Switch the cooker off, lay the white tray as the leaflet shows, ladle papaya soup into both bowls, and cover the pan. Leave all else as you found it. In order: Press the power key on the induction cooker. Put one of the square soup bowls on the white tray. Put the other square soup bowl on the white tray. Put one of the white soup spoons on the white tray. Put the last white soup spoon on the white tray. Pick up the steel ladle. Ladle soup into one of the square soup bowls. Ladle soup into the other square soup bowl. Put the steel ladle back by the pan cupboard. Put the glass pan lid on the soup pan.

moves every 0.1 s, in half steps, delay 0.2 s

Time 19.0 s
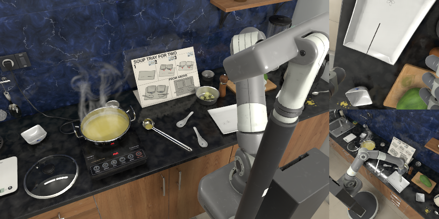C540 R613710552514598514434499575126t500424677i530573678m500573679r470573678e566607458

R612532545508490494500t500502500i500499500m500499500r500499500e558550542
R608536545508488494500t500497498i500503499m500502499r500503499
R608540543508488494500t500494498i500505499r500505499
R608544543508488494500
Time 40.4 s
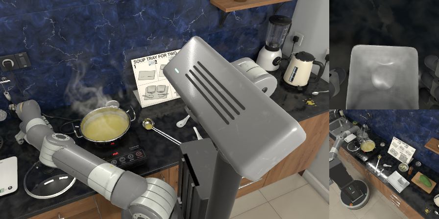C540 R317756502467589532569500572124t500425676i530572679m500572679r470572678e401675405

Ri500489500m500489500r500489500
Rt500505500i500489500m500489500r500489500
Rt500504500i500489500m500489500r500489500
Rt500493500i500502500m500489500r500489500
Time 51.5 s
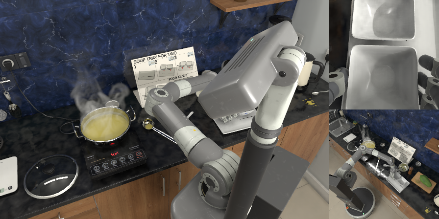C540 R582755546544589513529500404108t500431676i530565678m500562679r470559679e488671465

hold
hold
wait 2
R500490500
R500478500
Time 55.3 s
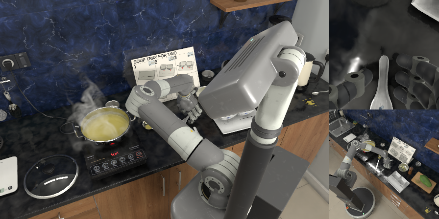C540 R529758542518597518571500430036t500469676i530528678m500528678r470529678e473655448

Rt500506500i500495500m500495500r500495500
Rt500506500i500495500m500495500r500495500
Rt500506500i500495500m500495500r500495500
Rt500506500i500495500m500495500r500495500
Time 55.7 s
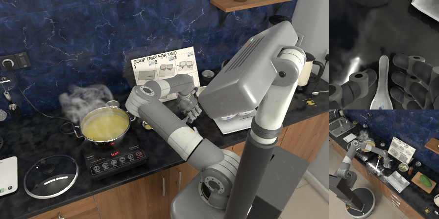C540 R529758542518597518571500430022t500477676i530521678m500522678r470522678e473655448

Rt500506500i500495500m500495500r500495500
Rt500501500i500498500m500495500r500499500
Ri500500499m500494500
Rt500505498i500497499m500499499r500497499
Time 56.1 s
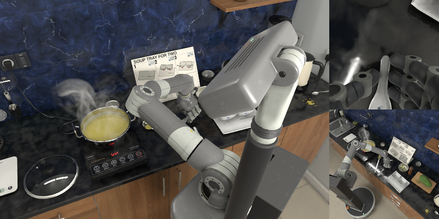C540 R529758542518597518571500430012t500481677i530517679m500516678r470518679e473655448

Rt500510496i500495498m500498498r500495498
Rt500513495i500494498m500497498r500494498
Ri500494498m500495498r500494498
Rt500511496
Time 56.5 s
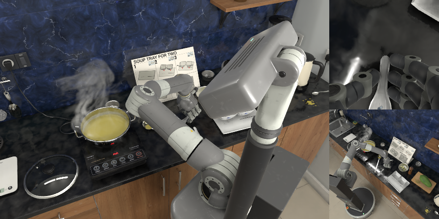C540 R529758542518597518571500430011t500482676i530517678m500516678r470518678e473655448

hold
hold
R500490500
R502478500
R506456500500502500500
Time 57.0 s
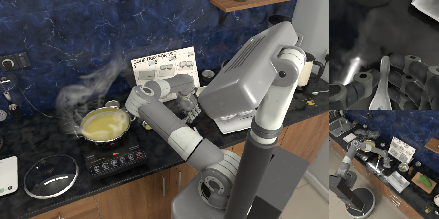C540 R529758542518597518571500430010t500482676i530517678m500516678r470518678e473655448

R514442498
R542446498500506500500
R570460497500510500500
R592468497498510500500
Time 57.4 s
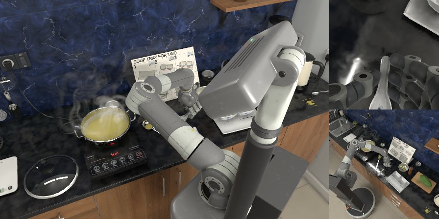C540 R530750542519597518571500429010t500482676i530517678m500516678r470518678e473650447

R600470497498512502500
R604474493500512502500
R604476495500512500500
R604478495500512498500
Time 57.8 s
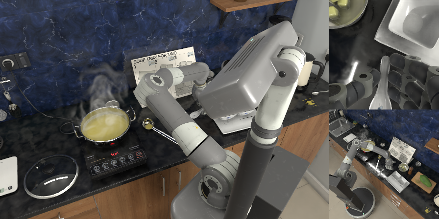C540 R549742541519597516565500424010t500482676i530517678m500516678r470518678e482645452

R604482495500512498500e550500536
R608486495500512500500e556504538
R608488495500514500500
R608492495500514500500
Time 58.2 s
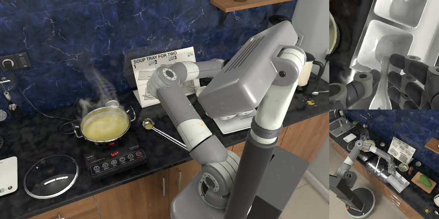C540 R572737540521597515558500418010t500482676i530517678m500516678r470518678e493643460

R606496497500512500500
R608502497502512498500
R606506497502512498500
R604514499500512500500
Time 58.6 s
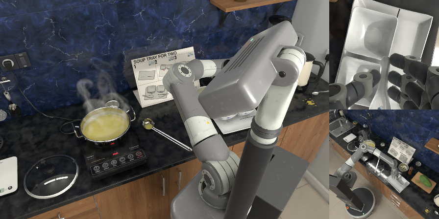C540 R596735539522597512549500413010t500482676i530517678m500516678r470518678e508644469

R604522501500512500500
R598532503502512498500
R588534505502510498500
R566532505502508498500
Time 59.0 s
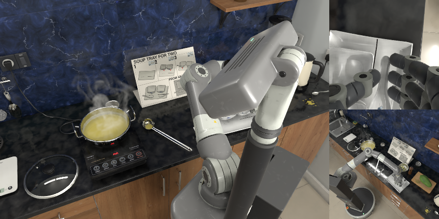C540 R622740539523597509539499408010t500482676i530517678m500516678r470518678e525649476

R544526504502506498500
R518514504
hold
hold
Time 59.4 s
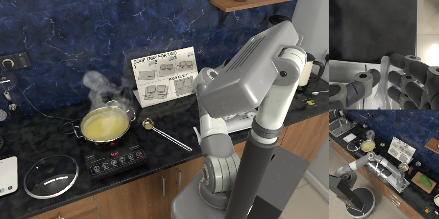C540 R635746540524597508534499406010t500482676i530517678m500516678r470518678e538657480

R500500500
R500502500
R498512500
R498524500
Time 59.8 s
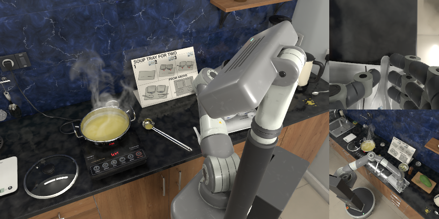C540 R635746540525596509534500406010t500482676i530517678m500516678r470518678e538657480

R500536500e502524506
R500540500e500528506
R500532500
R498522500
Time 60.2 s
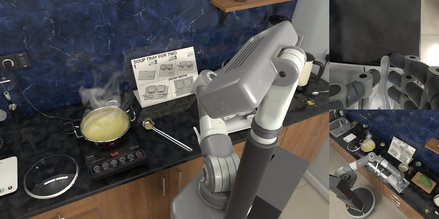C540 R635752540525597509534500406010t500482676i530517678m500516678r470518678e539660481

R498514500
R498510500t500507497i500495498m500496498r500495498
R500504498t500502499i500498499m500499499r500498499
Rt500499500i500501500m500501500r500501500
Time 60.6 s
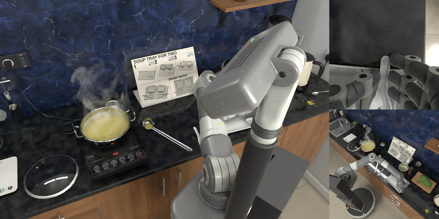C540 R635757540525596509534500406010t500482676i530517678m500516678r470518678e539664481

Rt500498500i500502500m500502500r500503500
Rt500497500i500504500m500504500r500504500
Rt500496500i500505500m500505500r500504500
Rt500491500i500508500m500509500r500507500
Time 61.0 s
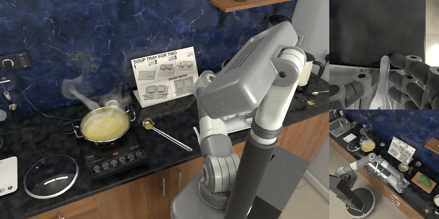C540 R635757540525596509534500406014t500480676i530518678m500517678r470519678e539664481

hold
hold
Rr500501500
hold
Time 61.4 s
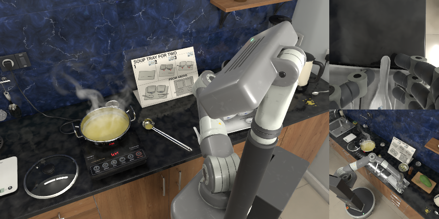C540 R635757540525596509534500406030t500473676i530526678m500525678r470526678e539664481

hold
R500490500
R500478500
R498456500500502502500
R492440498502504502500t500498500i500502500m500502500r500502500
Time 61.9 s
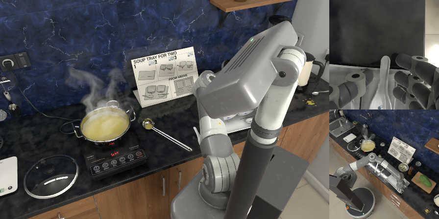C540 R635756540525596509534500406032t500471676i530527678m500527678r470527678e539663481

R468438488506514506500
R438446480508528510500
R414454473510538512500
R398462467512544516500e414464473
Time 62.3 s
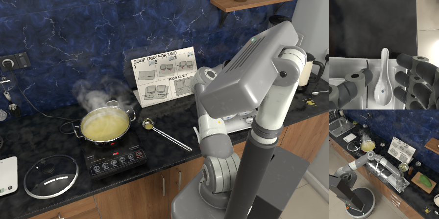C540 R630744538522597510527504404035t500470676i530528678m500528678r470528678e535656479

R392472465512546518500e410472469
R390478463510546518500e412476465
R388486465510546518500
R388490465508546520500
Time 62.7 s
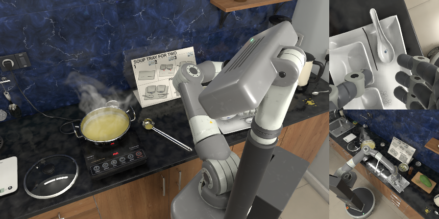C540 R608736531515598514493515401036t500469676i530529678m500528678r470528678e517648474

R386496463508546520500
R386500463506546520500
R386504463504546522500
R388510465504546522500
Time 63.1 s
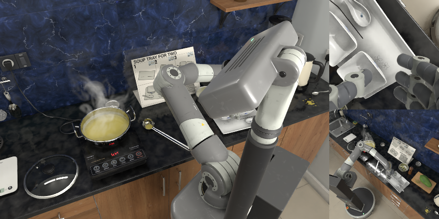C540 R584734523507598518457519412036t500469676i530529678m500528678r470528678e498644464

R390516465504546522500e426516447
R390522463504546522500e426522443
R394528465502544522500e432526443
R400534467500542522500
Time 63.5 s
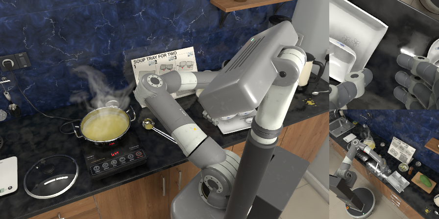C540 R559737516498598521427513433036t500469676i530529678m500528678r470528678e481645452

R424532475500534518500
R448526484500522512500
R474516492498512508500
hold
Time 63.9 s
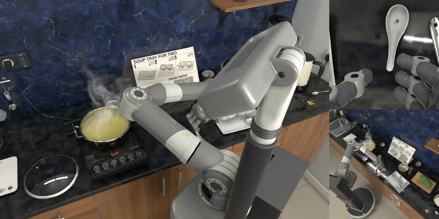C540 R540743509491597524410502457036t500469676i530529678m500528678r470529678e468651440

R502500500
R500500498500498500500
hold
R500502500
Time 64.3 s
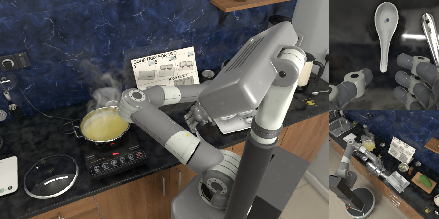C540 R538745509490597523408500460036t500469676i530529678m500528678r470529678e466652438

R500512500
R500524498500502500500
R500536498
R500544498
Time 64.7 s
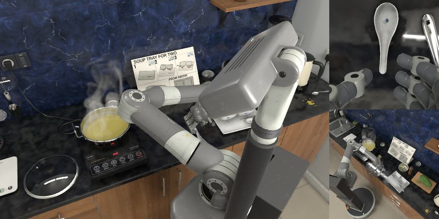C540 R537746508489597523409500460036t500469676i530529678m500528678r470529678e466653438

R500542500
R500536498
R498524498
R500514500
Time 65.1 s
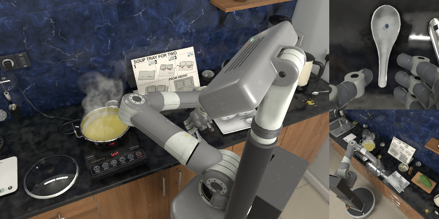C540 R537755508490597523408500460036t500469676i530529678m500528678r470529678e465659440

R500506500
R500502500
hold
Rt500505500i500496500m500496500r500495500
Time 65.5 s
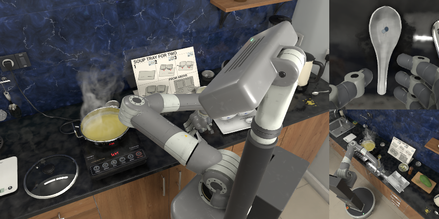C540 R537758508490597524408500460036t500469676i530529678m500528678r470529678e465661441

Rt500506500i500495500m500495500r500494500
Rt500506500i500495500
Rt500506500i500495500m500495500r500494500
Rt500506500i500495500m500495500r500494500
Rt500506500i500495500m500495500r500494500
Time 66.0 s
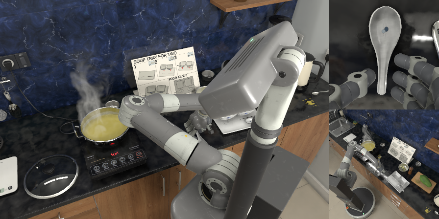C540 R537758508490597524408500460026t500475676i530524678m500524678r470523678e465661441

Rt500506500i500495500m500495500r500494500
Rt500506500i500495500m500495500r500494500
Rt500501500i500495500m500495500r500498500
Ri500500499m500495500r500499499
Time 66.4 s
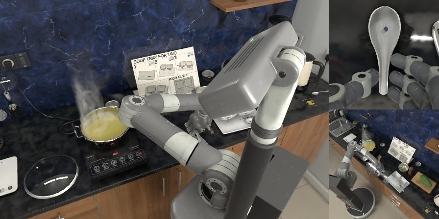C540 R537758508490597524408500460014t500481677i530519678m500518678r470517679e465661441

Ri500500499m500495500
Rt500507498i500497499m500500499r500496499
Rt500511496i500494499m500499499r500494499
Rt500514495i500493498m500497498r500493498
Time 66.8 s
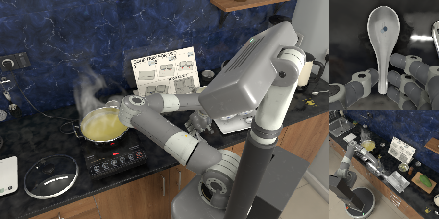C540 R537758508490597523408500460012t500480677i530518678m500514679r470516678e465661441

Rm500495498
Rt500511496
hold
hold
